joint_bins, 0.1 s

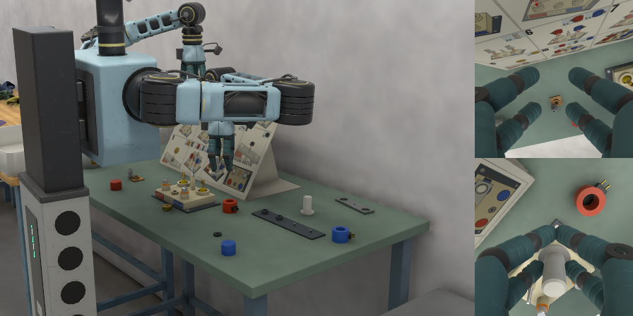R joints 87 24 -88 121 -93 92 46, 328 -17 884, 0 -1 -100, -64 -77 1, 0, tips 19 -5 131, 19 8 130, -19 17 131, -19 -16 131. L joints 114 69 -90 115 -73 106 -52, 401 284 1033, 0 0 -100, -17 -99 0, 24, tips 19 20 131, 19 -20 131, -19 -19 131, -19 19 131. Torso joints 624. Base. Camera -462 -1439 1354, 49 83 -27, 86 -51 -1

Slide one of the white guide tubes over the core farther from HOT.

127 125 127 128 126 127 132 0 128 128 128 128 128 128 128 128 128 128 128 128 128 128 128 128 128 128 128 55 128 128 128 128 128 128 128 128 128 128 128 128 128 128 128 128
